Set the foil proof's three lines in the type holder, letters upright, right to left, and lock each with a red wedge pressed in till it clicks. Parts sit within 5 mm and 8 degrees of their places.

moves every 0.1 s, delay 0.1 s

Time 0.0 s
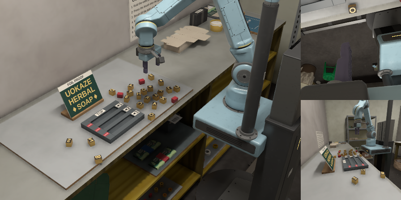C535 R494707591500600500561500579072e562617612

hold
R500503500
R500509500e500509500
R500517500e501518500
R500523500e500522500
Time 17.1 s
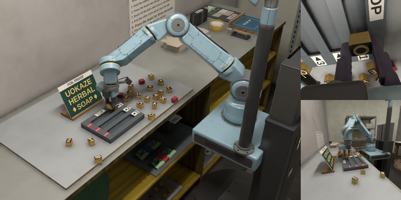C535 R456752591501600500421500561026e524667620

R500508501
R501508501
R501508501
R500506500
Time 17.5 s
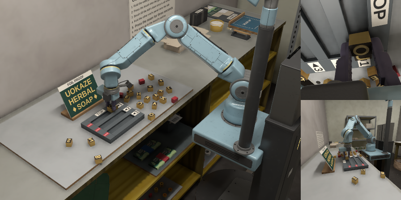C535 R457757592501600500421501561026e522669621

R500504500
hold
hold
hold
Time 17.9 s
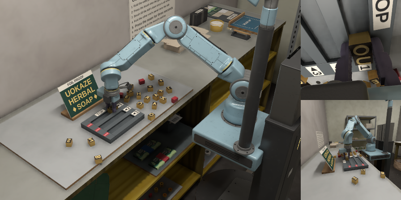C535 R457759592501600500421501561026e522669621

R500500500501500500510
R500500500501500500506
hold
hold
hold
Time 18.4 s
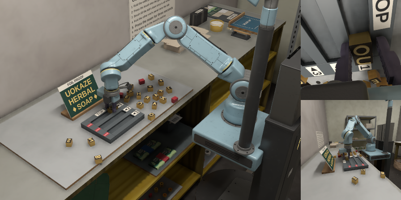C535 R457759592501600501421500561032e522669621

hold
R501494500
R502488500
R504486502
R507488505499499500505
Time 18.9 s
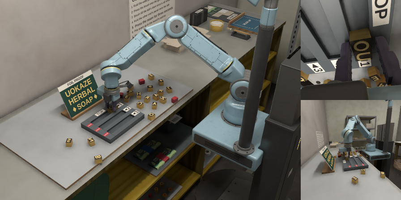C535 R457756592501600501421500561032e523668621

R517491512499497500500
R528495520500495500500
R538498527500492500500
R544499532500491500500
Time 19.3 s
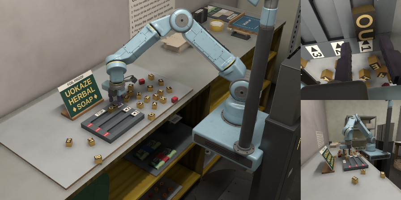C535 R466752598500600500417500556037e533659627

R548500535500491500500
R548500534500491500500e536479522
R548500534500491500500
R548500534500490500500
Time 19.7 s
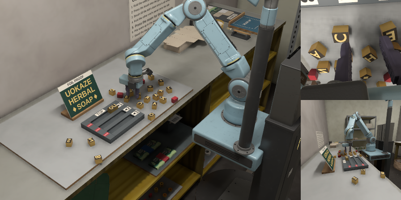C535 R487752613500600500410500544037e549649636

R548502534500490500500
R545504533500491499500
R539507528500493499500
R531508522500494500500
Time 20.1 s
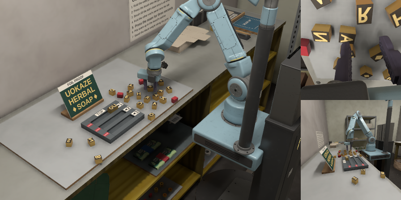C535 R505753626500600500405500532037e561644640

R519508514500496500500
R510506507
R504503502
hold
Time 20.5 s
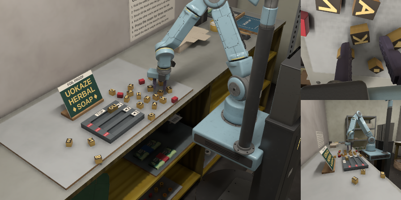C535 R514756633500600500404500527037e566643643

hold
hold
R499503500
R499506501
R500509501499500499500
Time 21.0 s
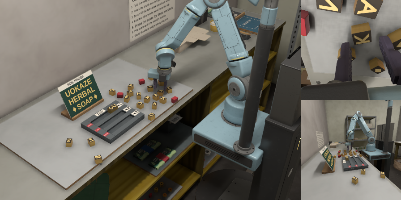C535 R514757633500600500404500527037e566643643

R500511500
R499510499
R500508499
R501505500
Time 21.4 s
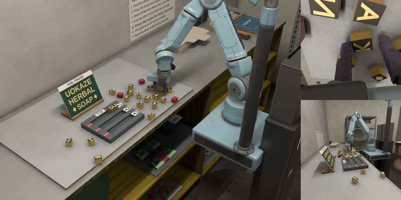C535 R514761633501600499404501527037e563646645

hold
hold
R499500500500499500463
hold
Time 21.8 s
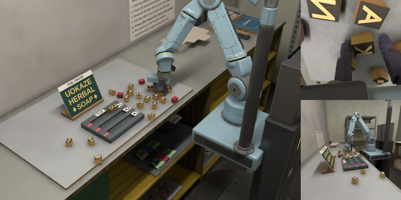C535 R514762633501600499404501526036e562646645

R500500500
hold
hold
hold
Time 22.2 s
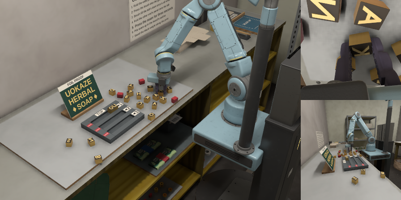C535 R514762633501600499403501526026e562646645

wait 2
R500488500
R500476500
R498472498500501501500
R494474496
